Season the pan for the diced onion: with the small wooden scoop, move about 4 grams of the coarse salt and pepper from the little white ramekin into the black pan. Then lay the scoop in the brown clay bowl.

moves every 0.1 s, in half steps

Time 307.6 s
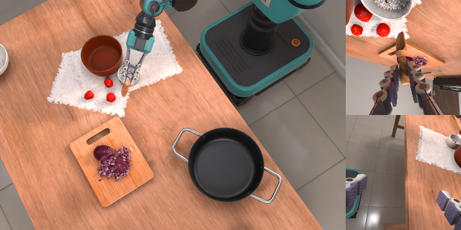C572 R462796507522565427409487460116e533698556 L444798379465561429593530481016e554715460

L511500498517490501500
L512500497524486501500
L516500494529482500500
L517500496532480501500
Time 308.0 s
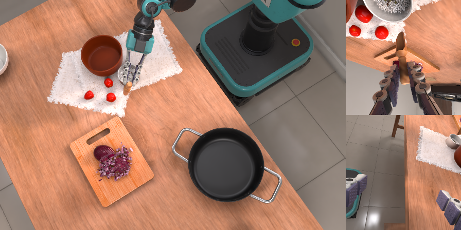C572 R462796507522565427409487460116e533698556 L445798379469567433594532489016e555715459

L518500495533478500500
L517502496534478501500
L517502496534478501500
L517502496534480501500
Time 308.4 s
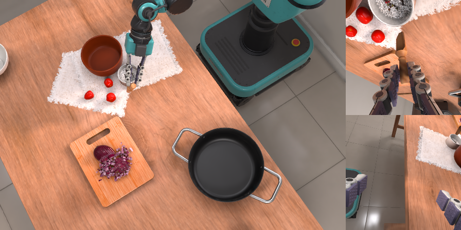C572 R462796507522565427409487460116e533698556 L447799378478580445594532508016e554717456

L517500496533480500500
L517500496532482501500
L515498497526484499500
L511498498519488499500
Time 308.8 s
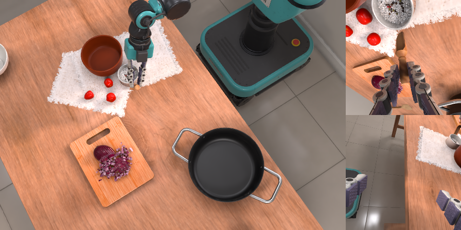C572 R462796507522565427409487460116e533698556 L450800378483589458593529524016e553719453

hold
L504498499
hold
L503498498501500502500
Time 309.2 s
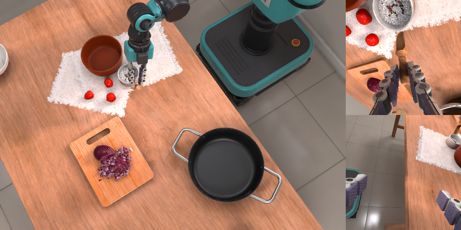C572 R462796507522565427409487460116e533698556 L450800377484591461592528528016e553720451

hold
L503496501
hold
L503498498503500501500
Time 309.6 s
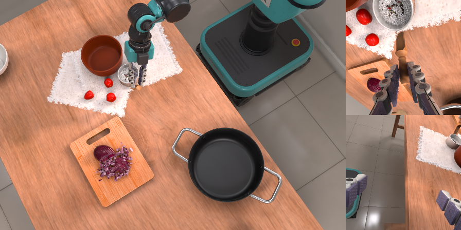C572 R462796507522565427409487460116e533698556 L450800377484591462592528528016e553720451

L506500494508500504500
L510506486517498511500
L515514476525498517500
L519518468534498523500
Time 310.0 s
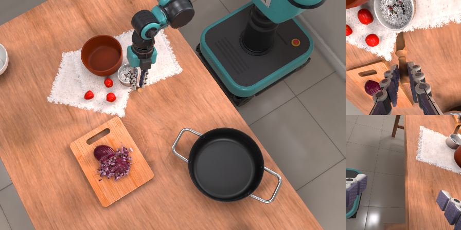C572 R462796507522565427409487460116e533698556 L452802375479593470590531532016e554720449

L522522464539498527500
L522522464543498529500
L520524465543496529500
L521526467543496529500
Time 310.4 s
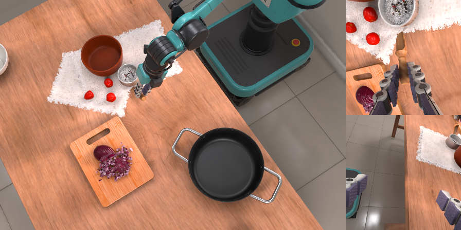C572 R462796506522565427409487460116e533698556 L455806369465593491584536541016e558722441

L519530471543496529500
L517532472543498529500
L515534476543498529500
L513536477543498529500
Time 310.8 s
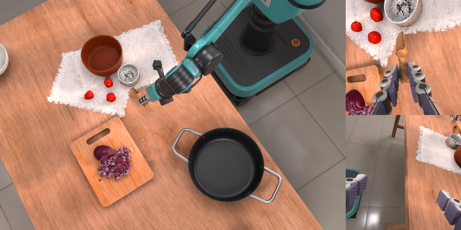C572 R462796506522565427409487460116e533698556 L457811365452587510578538550016e560727432

L513538479543498529500
L512540482542498527500
L511540483538498525500
L508538487529498519500
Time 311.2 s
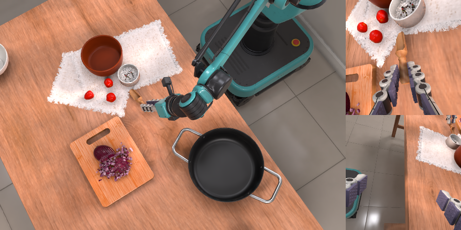C572 R462796506522565428409487460116e533698556 L458819362438573529571536561016e561737422

L506532494
L504522499
L501510502503500501500
L501502502500500500511
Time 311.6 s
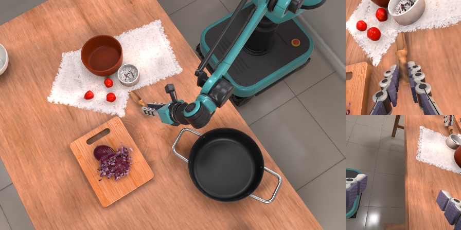C572 R462796506522565428409487460116e533698556 L459823361435569533570535563016e561742419

hold
L501498502500500500500
hold
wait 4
L499494503
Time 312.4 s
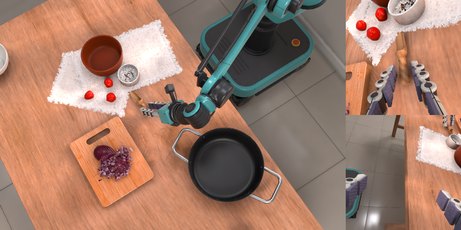C572 R462796506522565428409487460116e533698556 L459823361435569533570535563027e561742419

hold
hold
hold
hold
L502490503498498497500
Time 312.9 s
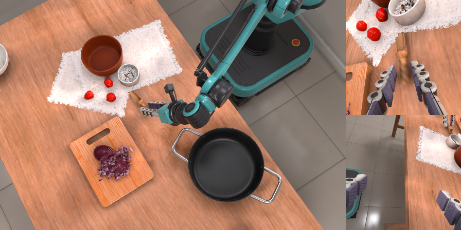C572 R462796506522565428409487460116e533698556 L459823361435569533570535563027e561742419

L502484503493496493500
L499482506486494486500
L497486507478490478500
L497492507474488472500
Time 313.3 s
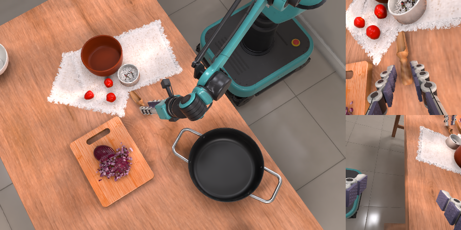C572 R462796506522565428409487460116e533698556 L458821362441576525570534563027e560738422

L497494507470486469500
L497494507470486469500
L498494508470486469500
L498496508470486469500
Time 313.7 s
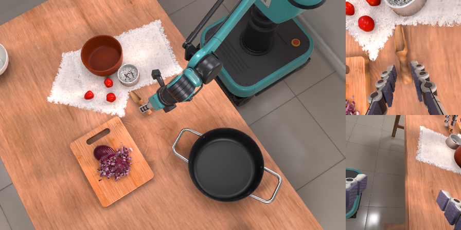C572 R462796506522565428409487460116e533698556 L458821363452587510571532563027e558732429

L498496508470486469500
L497494507470488469500
L497494507472488473500
L498494504477490477500
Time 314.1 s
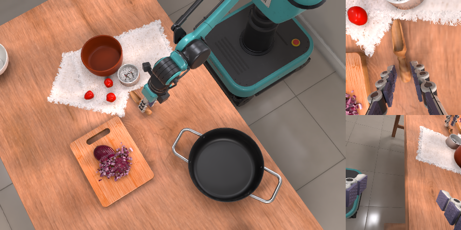C572 R462796506522565428409487460116e533698556 L457821364469595491572530563027e555729435

L501494504484492484500
hold
L501496502495498496500
hold
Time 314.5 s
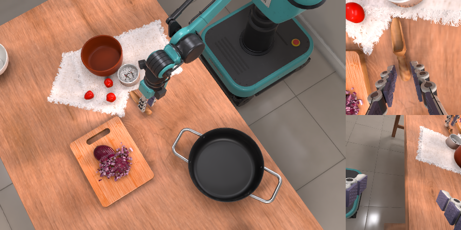C572 R462796506522565427409487460116e533698556 L457820364475596485572529563027e553729437

hold
hold
L502500499
L501506497
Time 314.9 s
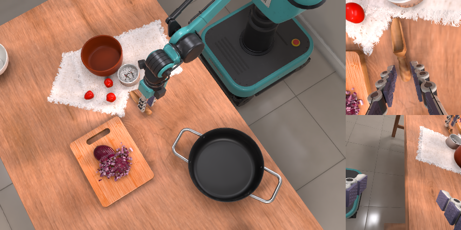C572 R462796506522565427409487460116e533698556 L457821364475595484572529563027e553729437

L498514497502502499500
L498518497
L498518497503502498500
L498514497
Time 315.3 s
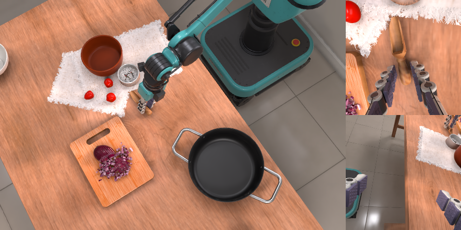C572 R462796506522565427409487460116e533698556 L456824363475596486573528563027e552732436

hold
hold
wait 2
L502502499500500500473
hold
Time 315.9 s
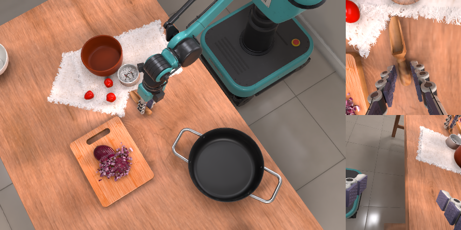C572 R462796507522565427409487460116e533698556 L456824363476596486573527563027e551733435

hold
hold
hold
hold
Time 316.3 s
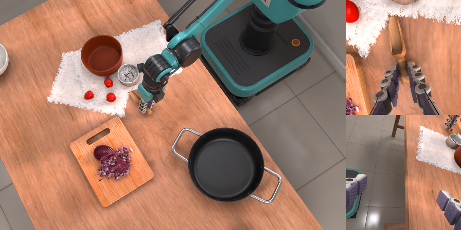C572 R462796506522565427409487460116e533698556 L456824363476596486573527563015e551733435

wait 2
L502490499
L502476499
L500454500498500501500
L501434502497500499500
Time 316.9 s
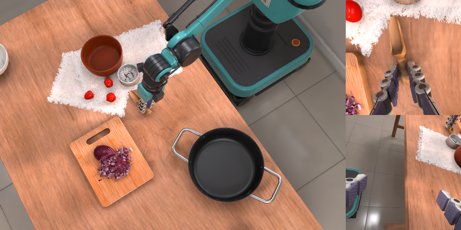C572 R462796506522565428409487460116e533698556 L456822363476596486573527563015e552732436

L499426506492504498500
L496430508485510496500
L490444514475516495500
L487456516468522492500
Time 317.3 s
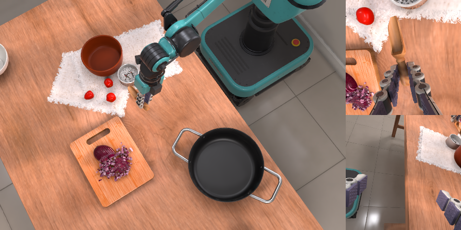C572 R462796506522565427409487460116e533698556 L455812364477596482575529559015e553728439

L484464520463524491500
L483466521462526489500
L483468521460528490500
L483468521460528490500
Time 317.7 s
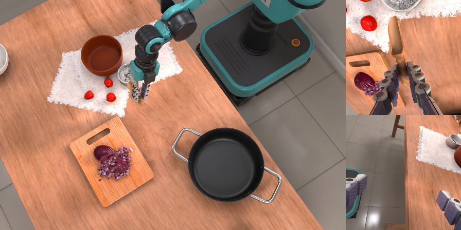C572 R462796506522565428409487460116e533698556 L452807367478592467584535542015e553723446

L483468521460528490500
L483468521462526489500
L483468521462526489500
L483468521462526489500
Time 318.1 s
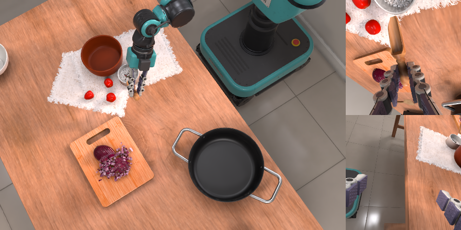C572 R462796507522565428409487460116e533698556 L449802370477584451591537520015e554719451

L483468521460528490500
L483468521460526490500
L484478527460522490500
L486488533463518491500
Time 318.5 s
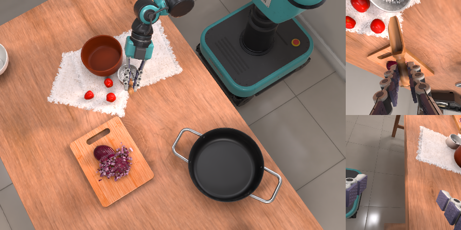C572 R462796507522565427409487460116e533698556 L446797374473572436594533496015e554717456

L490500535468510492500
L492506532477506494500
L497506521486502497500
hold
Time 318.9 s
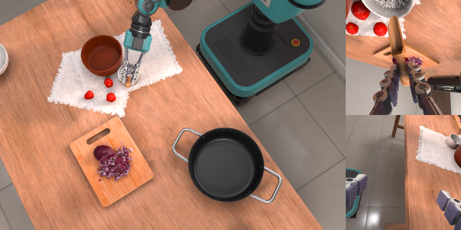C572 R462796507522565427409487460116e533698556 L444798379472562427595528487015e552717460

hold
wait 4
L503498498
hold
hold
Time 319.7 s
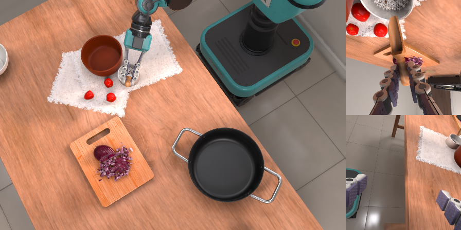C572 R462796507522565427409487460116e533698556 L444798379472562426595528487015e552717460

L503502501
L502508503
L501522509
L501532512
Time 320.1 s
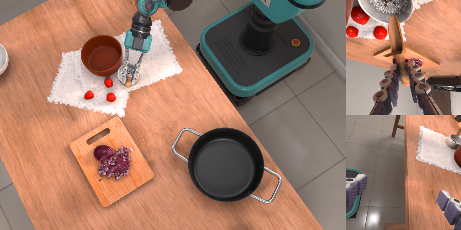C572 R462796507522565427409487460116e533698556 L444801380472561426595528487015e551718460

L500538514501502502500
L500538514506502501500
L499532513514502503500
L501526509524500503500
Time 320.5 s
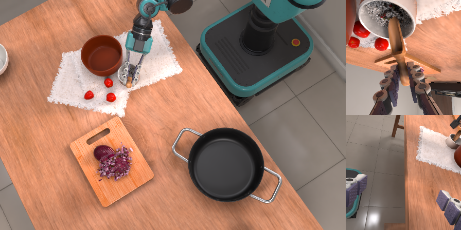C572 R462796507522565427409487460116e533698556 L443806382471563428595529486015e550720460

L502522506533500507500
L502518503539500508500
L502516503539500508500
L502514506536500507500
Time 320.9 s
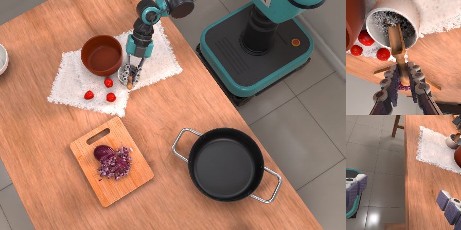C572 R462796507522565427409487460116e533698556 L443810383469574441594534493015e551719457

L502512506533500507500
L501512509529500507500
L502510506523500506500
L502506503519500504500
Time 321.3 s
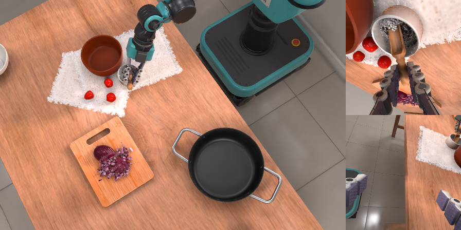C572 R462796507522565427409487460116e533698556 L443813384466582454592538499015e552719455

L502502499519500504500
L504500495522502504500
L505500489528500506500
L506498487533500507500
